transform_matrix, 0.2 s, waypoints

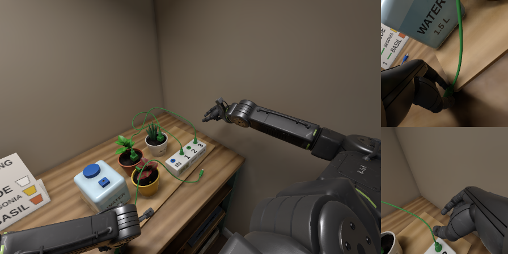R 484 -538 214, 67 36 -65, 47 -88 0, 14, tips 13 20 104, 13 58 105, 5 36 62, -8 34 56, -18 32 50. L 404 -54 17, -21 15 -97, -96 -21 18, 7, tips 12 -25 104, 13 -52 105, 5 -37 57, -8 -34 51, -18 -33 46. Base. Head -46 37. Camera 113 -65 622, 55 -57 -61, -72 -70 0
right matrix: 0.571 0.471 0.673 0.484 0.303 -0.882 0.361 -0.538 0.763 -0.002 -0.646 0.214; gripper: 0.014; thumb: 0.013 0.020 0.104; index: 0.013 0.058 0.105; middle: 0.005 0.036 0.062; ring: -0.008 0.034 0.056; little: -0.018 0.032 0.050
left matrix: 0.175 -0.961 -0.214 0.404 -0.967 -0.209 0.147 -0.054 -0.186 0.182 -0.966 0.017; gripper: 0.007; thumb: 0.012 -0.025 0.104; index: 0.013 -0.052 0.105; middle: 0.005 -0.037 0.057; ring: -0.008 -0.034 0.051; little: -0.018 -0.033 0.046
base: 0.000 0.000 0.000
head: -0.802 0.652

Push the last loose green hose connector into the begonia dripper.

right matrix: 0.571 0.471 0.672 0.484 0.303 -0.882 0.361 -0.539 0.763 -0.002 -0.646 0.214
left matrix: 0.179 -0.965 -0.192 0.404 -0.967 -0.209 0.148 -0.055 -0.182 0.159 -0.970 0.016; gripper: 0.009; index: 0.013 -0.054 0.105; middle: 0.005 -0.037 0.059; ring: -0.008 -0.034 0.054; little: -0.018 -0.033 0.048
